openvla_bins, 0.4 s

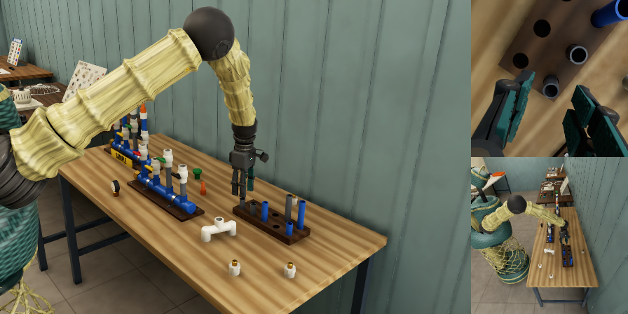R 26 110 1422, -2 93 37, -49 31 -82, 45. Base. Camera 720, 3 -93 -36

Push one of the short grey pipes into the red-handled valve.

128 146 134 128 128 128 82 128 128 128
